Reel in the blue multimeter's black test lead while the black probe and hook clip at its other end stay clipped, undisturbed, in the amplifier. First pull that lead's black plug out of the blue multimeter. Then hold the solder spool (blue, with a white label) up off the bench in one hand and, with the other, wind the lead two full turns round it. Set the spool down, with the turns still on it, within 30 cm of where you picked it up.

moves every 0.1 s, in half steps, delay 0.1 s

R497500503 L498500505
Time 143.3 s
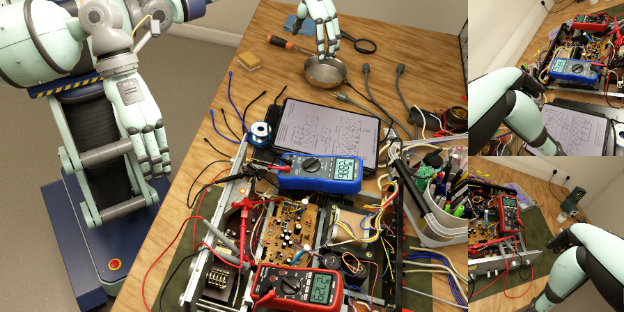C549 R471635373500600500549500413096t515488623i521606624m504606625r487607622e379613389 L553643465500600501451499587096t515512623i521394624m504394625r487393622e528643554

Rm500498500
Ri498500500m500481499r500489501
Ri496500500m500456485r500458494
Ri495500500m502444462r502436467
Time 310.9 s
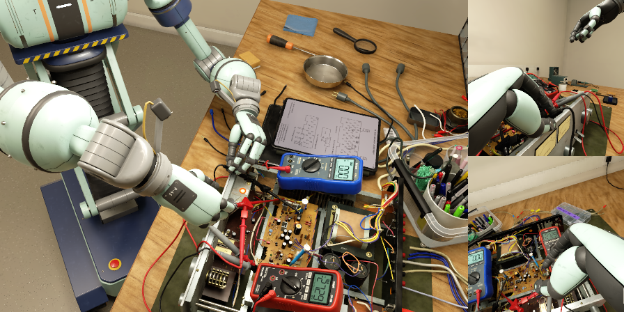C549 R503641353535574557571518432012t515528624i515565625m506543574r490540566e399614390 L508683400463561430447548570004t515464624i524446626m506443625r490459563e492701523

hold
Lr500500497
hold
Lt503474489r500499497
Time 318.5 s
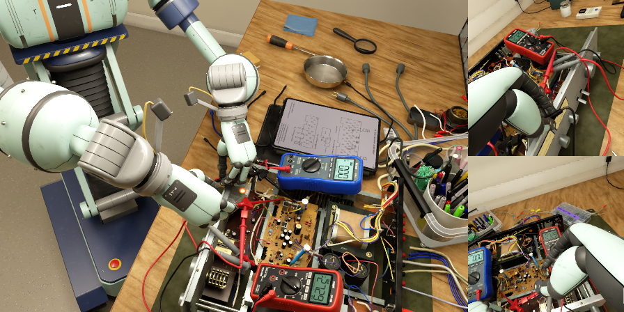C549 R503641353535574557571518432012t515528624i515565625m506543574r490540566e399614390 L505682392479598494446493584004t515464624i526448625m508444626r490457556e508681484

L499498503503502503500i493515492m496519488
L499496503503502503500
L498496501503502501500t508462480i497518491
L501496502502500499500t507464481i500522490m499518489
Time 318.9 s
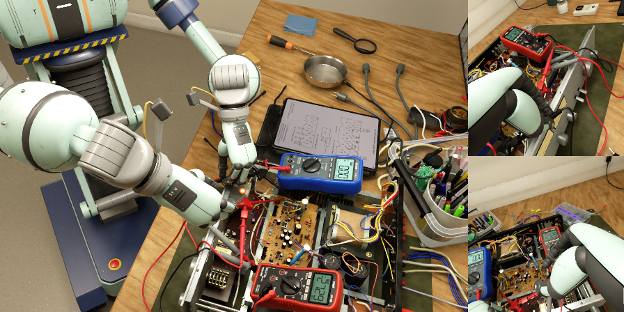C549 R503641353535574557571518432012t515528624i515565625m506543574r490540566e399614390 L504682392476597498448489585003t514462624i518445626m506444625r490457556e508681483

hold
Li495520490
hold
R486498514
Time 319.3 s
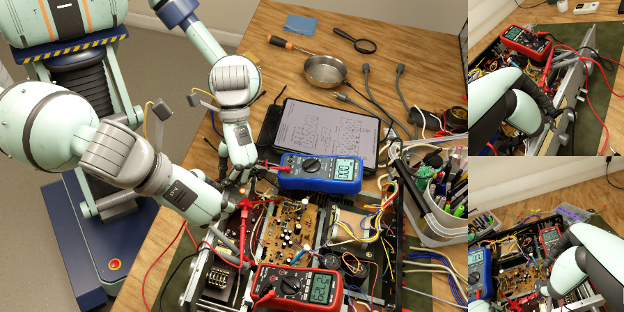C549 R503641353535574557571519432012t515528624i515565625m506543574r490540566e399614390 L505682392477597498448489584002t516463624i526446626m505445624r490457556e508680482

hold
Lt504463480i493519491m499515492
hold
L497498503500500500500
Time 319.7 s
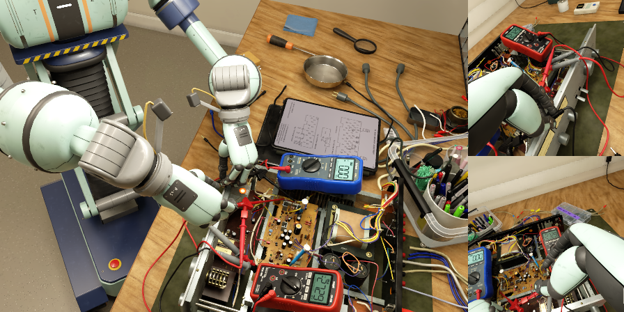C549 R503641353535574557571519432012t515528624i515565625m506543574r490540566e398614390 L505682392477597498447489584002t517463624i526447626m509446624r490457556e508680482

hold
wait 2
L497498503500500500500m495516491
hold
hold
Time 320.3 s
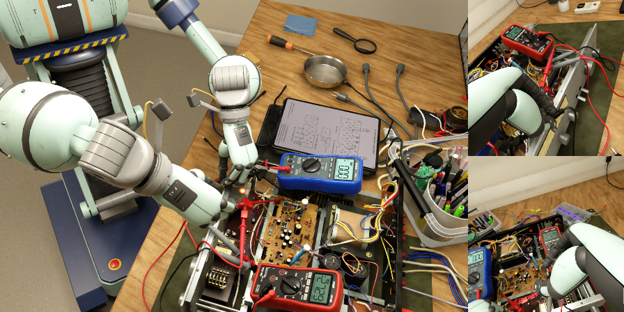C549 R503641353535574557571518432012t515528624i515565625m506543574r490540566e398614390 L505683392477597498447489584002t517463624i526447626m509446625r490457556e508680482

hold
L497498503500500500500
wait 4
Lt502478491i496511496m497510495
Lt500498500i500501500m500501500
Lt500501500i500499500m500499500
hold
Lt500500499i500500499m500499499
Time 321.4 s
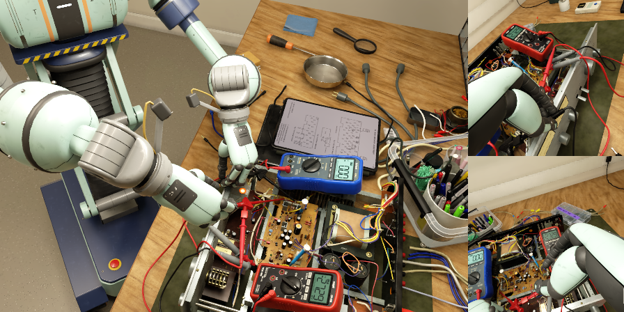C549 R503641353535574557571518432012t515528624i515565625m506543574r490540566e398614390 L505683392478597498447489584006t517465625i526445626m510444625r490457556e508680482

Lt500500499i500499499
Lt500503499i500496499m501496499
Lt499507500i499491500m500492500r500502504
Lt499507500i499491500m498490501r500501505
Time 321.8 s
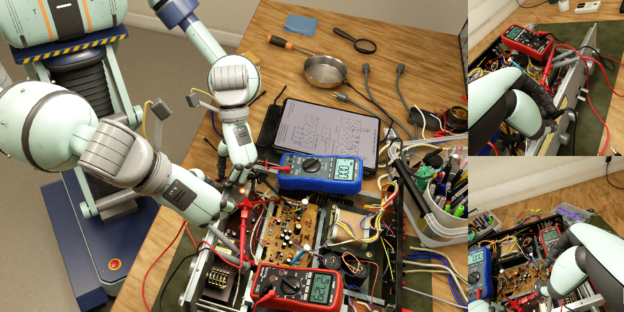C549 R503641353535574557571518432012t515528624i515565625m506543574r490540566e398614390 L505683393477597498447489584010t517467624i526443625m510442624r490457556e508680482

Lt499504500i498494500m497495501r500501505
Lt499500500r500501506
Lm498501500
Lr500501504
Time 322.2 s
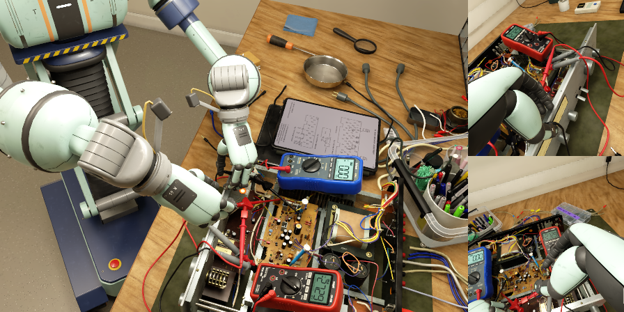C549 R503641353535574557571518432012t515528624i515565625m506543574r490540566e398614390 L505683392477597498447489584023t515473624i524435625m507435625r490459563e508680482

hold
hold
Lt500499500
hold
Lt499498500
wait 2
L499492503t499501500i500498500m500499500
L498484505499502503500
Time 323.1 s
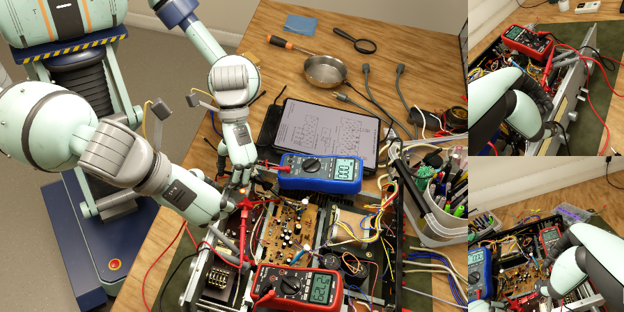C549 R503641353535574557571518432012t515528624i515565625m506543574r490540566e398614390 L505682393477597498447489584021t515471624i524435625m506435625r490459565e508680482

L497480508
L499480509498502501500t500501500
L502480510494502502500t501501500
L504478511489502504500
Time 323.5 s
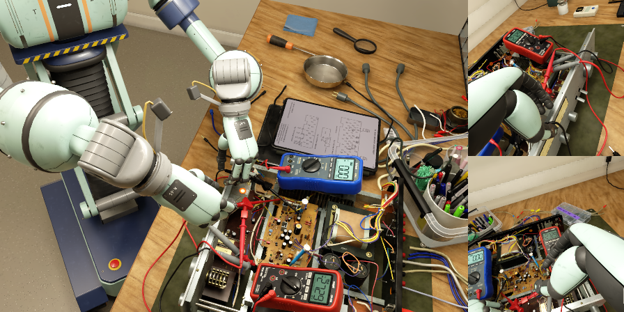C549 R503641353535574557571518432012t515528624i515565625m506543574r490540566e398614390 L505678394476597496448490585024t514473624i524434625m506434625r490459565e509679482

L508478514483502507500
L511482517480504508500
L514490520476506510500
L516498519474506510500
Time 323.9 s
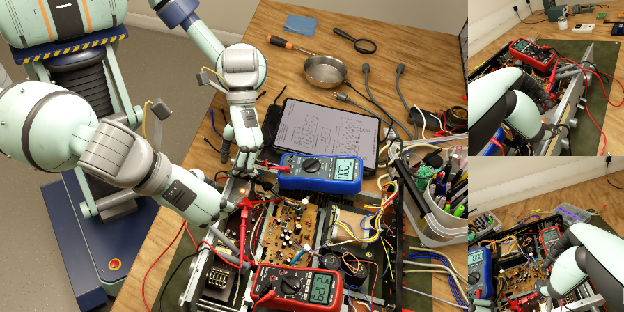C549 R503641353535574557571518432012t515528624i515565625m506543574r490540566e398614390 L507675396470594483451500587024t515473624i524433625m506434625r490459565e510683490

L518506519474506510500
L518510519474506510500
L515512516477506511500
L510510513478506511500
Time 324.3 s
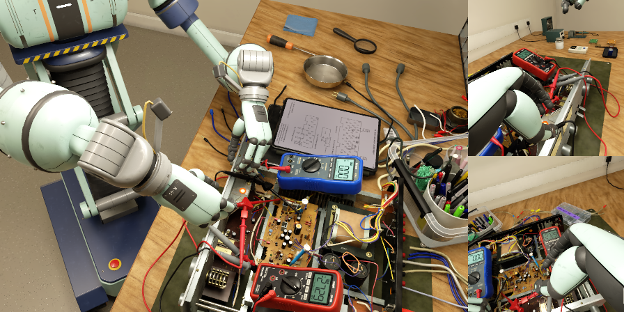C549 R503641353535574557571518432012t515528624i515565625m506543574r490540566e398614390 L511676399461586467455513588024t515473624i524433625m506434625r490459565e507689501

L506510510481504507500
L503508507487502505500
L500504504493500503500
hold
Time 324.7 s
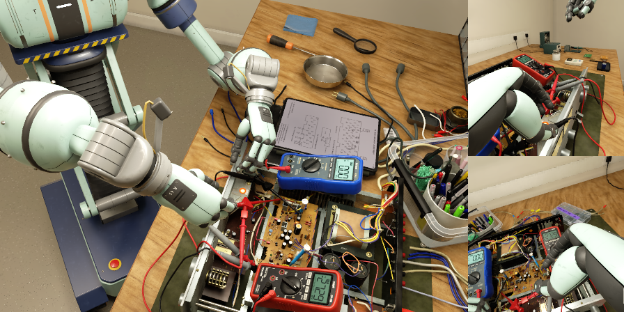C549 R503641353535574557571518432012t515528624i515565625m506543574r490540566e398614390 L511678400457581460456520587024t515473624i524433625m506434625r490459565e503693506

hold
hold
hold
L496502501
L494506500501502497500
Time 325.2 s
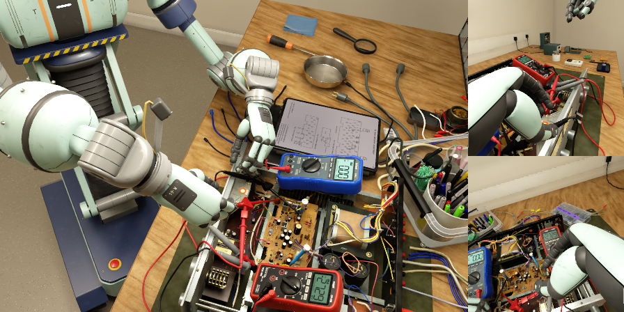C549 R503641353535574557571518432012t515528624i515565625m506543574r490540566e398614390 L511678400457581459456520587024t515473624i524433625m506434625r490459565e503693506

L491512499
L491514499501502497500
L491514499501502497500
L491514499501500497500
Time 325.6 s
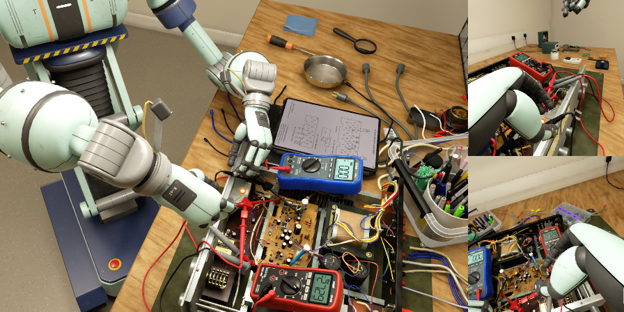C549 R503641353535574557571518432012t515528624i515565625m506543574r490540566e399614390 L510681399458582461458520588024t515473624i524433625m506434625r490459565e502694506

L492512497
L493508498t500498500i500501500m500501500
L496504500t500494500i500504500m500504500
hold
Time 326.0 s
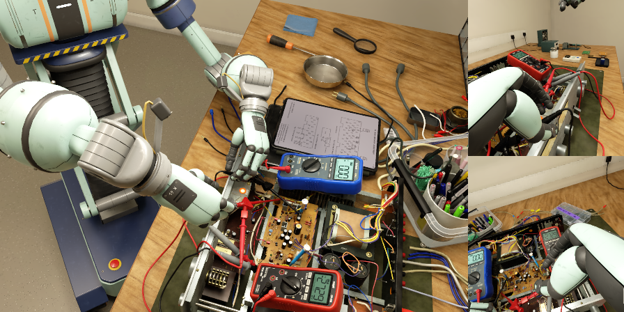C549 R503641353535574557571518432012t515528624i515565625m506543574r490540566e399614390 L509683398459582461457520588022t515471624i524435625m506435625r490459565e501695506

L498500501t500495500i500504500m500504500
Lt500495500i500504500m500504500
Lt500495500i500504500m500504500
Lt500495500i500504500m500504500
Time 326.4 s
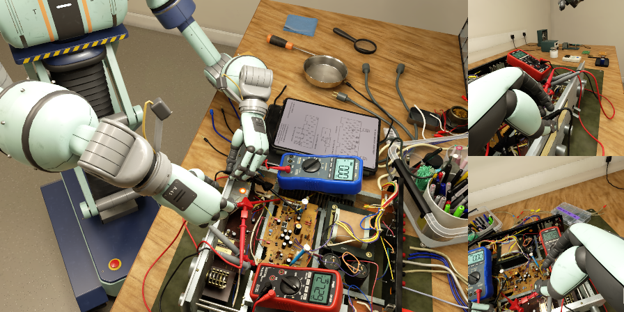C549 R503641353535574557571518432012t515528624i515565625m506543574r490540566e399614390 L508684398459582461457520588012t516466625i524439625m506440625r490459565e501695506

Lt499495499i500504500m500505500
Lt499500499i500504500m500499500
Li500505500
Lt499499499i500502500m500502499
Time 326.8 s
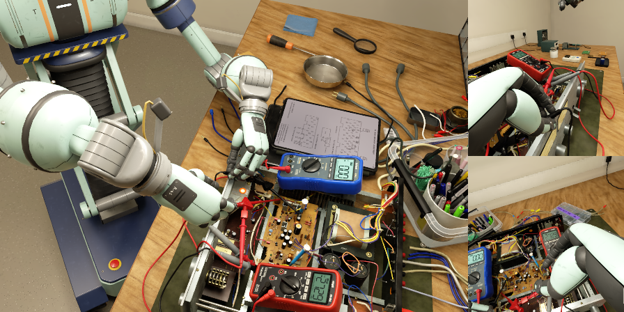C549 R503641353535574557571518432012t515528624i515565625m506543574r490540566e399614390 L509684398459582461457520588008t516465625i524443625m506441626r490459565e501695506

Lt500491498i499502499m500505499
Lt501484496i499504498m499508498r500500497
Lt502480493i498506497m499509496
hold
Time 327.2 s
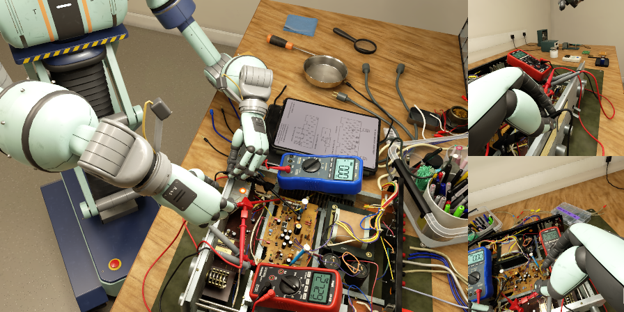C549 R503641353535574557571518432012t515528624i515565625m506543574r490540566e399614390 L508684398459582461457520588005t516463625i524444625m506442626r490459564e501695506

Li499507497r500500497
Lm500509496
Lt501482494r500500497
Lr500499497
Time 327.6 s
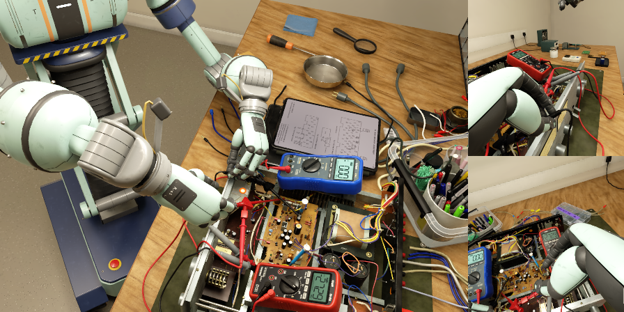C549 R503641353535574557571518432012t515528624i515565625m506543574r490540566e399614390 L508684398459582461457520588004t516463624i524445625m506443625r490459561e501695506

hold
L499498503
L497496503r500499498
L496492501502500499500
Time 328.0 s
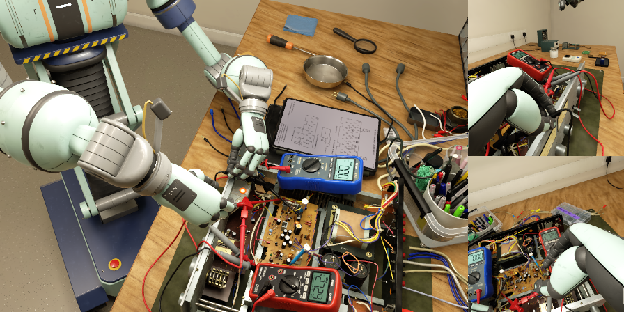C549 R503641353535574557571518432012t515528624i515565625m506543574r490540566e399614390 L508684398459582461457520588004t516463625i524445625m507443625r490458558e501695506

L494488502
L493486503
L493488503502498499500
L493488503
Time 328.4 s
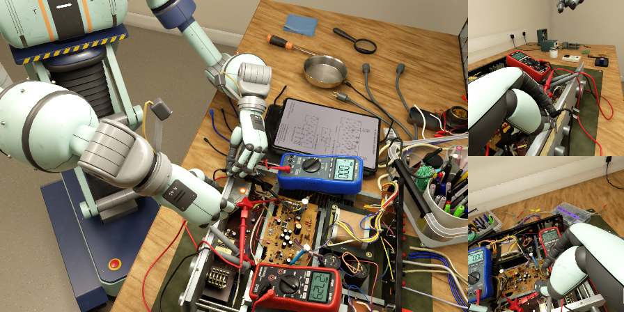C549 R503641353535574557571518432012t515528624i515565625m506543574r490540566e399614390 L508682398459583462457519588004t516462625i524445625m507442626r490458557e502694505

L494486500504500500500
L493488498506498500500
L490490497508498499500i498506498m499510495r500499499
L488490496508498499500
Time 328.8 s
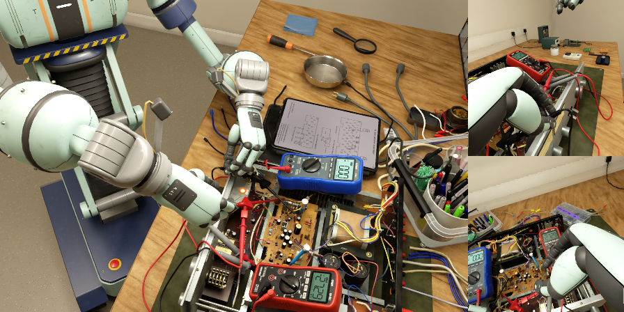C549 R503641353535574557571518432012t515528624i515565625m506543574r490540566e398614390 L506680398460585465456515589004t516462625i524445625m507442626r490457556e503693502

L490490496508496499500
L490492496508496499500
L490494496508498499500
L491492495510498498500
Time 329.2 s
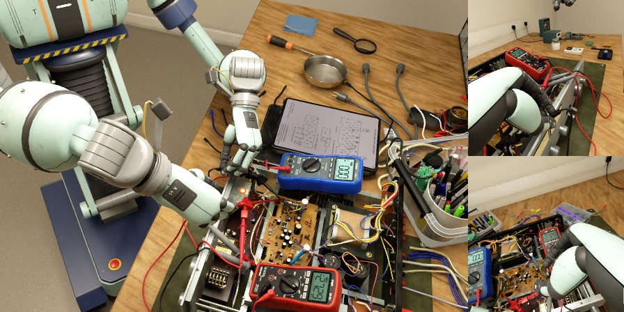C549 R503641353535574557571518432012t515528624i515565625m506543574r490540566e398614390 L504678396461587470454510588004t516462625i523444625m507442626r490457556e504691497

L491492495510496498500
L491494495510496498500
L491496495512496497500
L493496494514494497500
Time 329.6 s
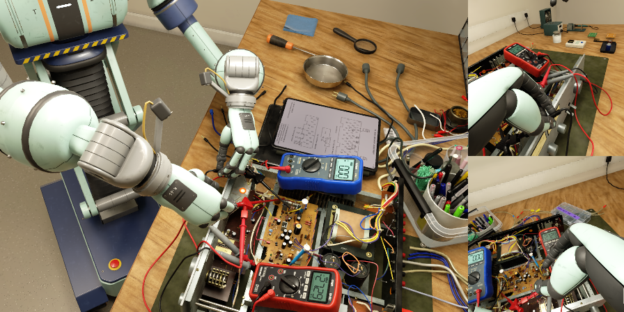C549 R503641353535574557571518432012t515528624i515565625m506543574r490540566e398614390 L503678395463590476452504588004t516462625i523444625m507442626r490457556e505689494

L495500493516494496500
L497502493516494498500
L498500494514496499500
L498502494514496497500
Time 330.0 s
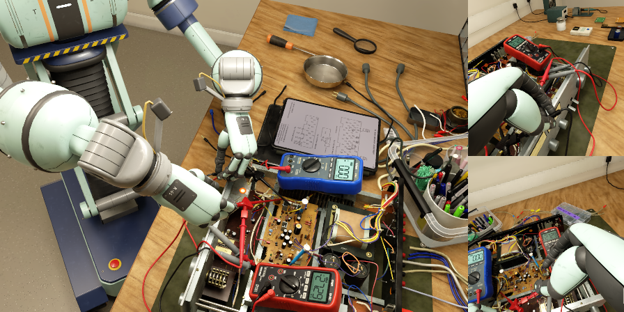C549 R503641353535574557571518432012t515528624i515565625m506543574r490540566e398614390 L502678393466593485448495585004t516462625i523444625m507442626r490457556e506685487

L500502494516494496500
L499502496514494497500
L499500498510496498500
L497500499506498500500
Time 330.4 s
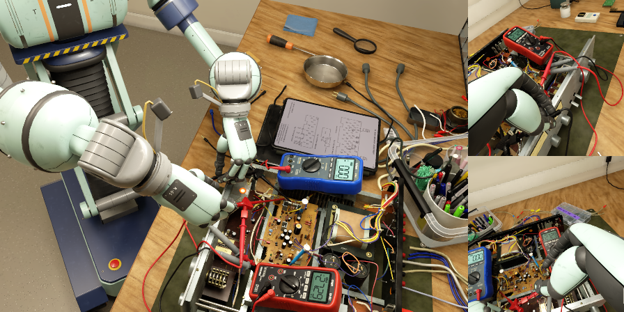C549 R503641353535574557571518432012t515528624i515565625m506543574r490540566e398614390 L502679392468595493445487582004t516462625i523444625m507442626r490457556e507682482

hold
hold
Lt500483494m499511495
hold
hold
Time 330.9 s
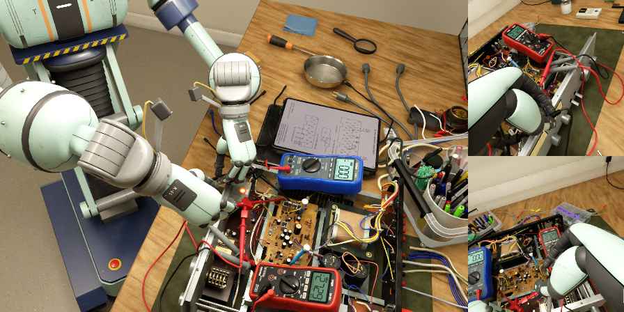C549 R503641353535574557571518432012t515528624i515565625m506543574r490540566e398614390 L502679392468595495444486582004t516462625i523444625m507442626r490457556e507681480

L500500504501500497500
L500504504502500495500
L500504504502502495500
L498504507502502495500
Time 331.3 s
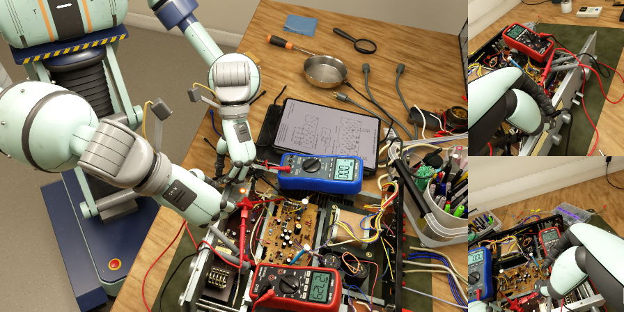C549 R503641353535574557571518432012t515528624i515565625m506543574r490540566e398614390 L503680392470595496444486582004t516462625i523445625m507442626r490457556e507681481

L500504506502500495500
L500504504503500497500
hold
hold
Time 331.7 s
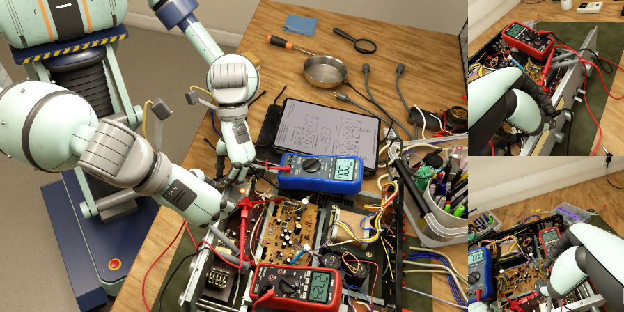C549 R503641353535574557571518432012t515528624i515565625m506543574r490540566e398614390 L503682393473596498444486582004t516462625i523445625m507442626r490457556e507681481

Li499505498m498512494
hold
hold
hold
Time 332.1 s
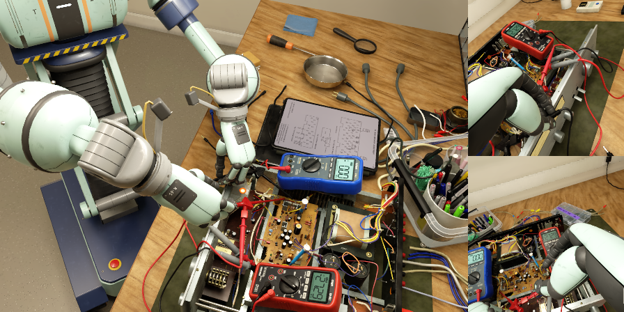C549 R503641353535574557571518432012t515528624i515565625m506543574r490540566e398614390 L503682393473596498444486582004t516462625i523444625m505443626r490457556e507681481

L498498501
L499498498499502498500
hold
L501498502
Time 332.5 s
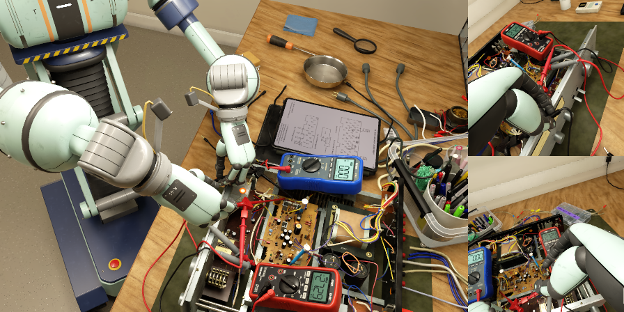C549 R503641353535574557571518432012t515528624i515565625m506543574r490540566e398614390 L503682392474597498445487582004t515462625i523444625m505443626r490457556e507680481

L503498501
hold
L500498500
L500500500
